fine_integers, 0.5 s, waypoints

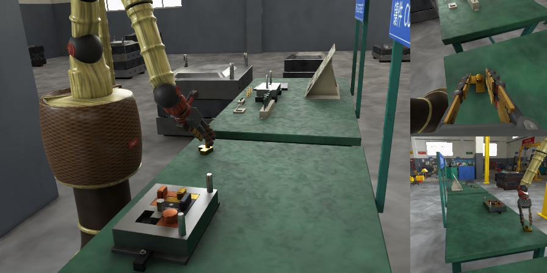R 511 29 61, 12 68 -73, 99 -17 0, 39. Camera 1055 -1116 501, -41 85 -33, 91 41 -5
51054,2885,6056,-19472,-16354,-7740,3864

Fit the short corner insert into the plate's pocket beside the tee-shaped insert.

51130,3601,5195,-19520,-16348,-7808,30
